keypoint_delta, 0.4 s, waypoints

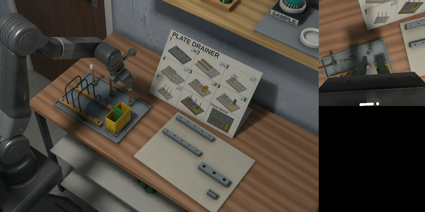R -87 1250 1153, 27 93 24, 67 0 -74, 25. Base. Camera 1429, 3 77 64, 100 -4 0

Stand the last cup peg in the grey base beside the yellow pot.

R469468412453500530525501490 B500500500
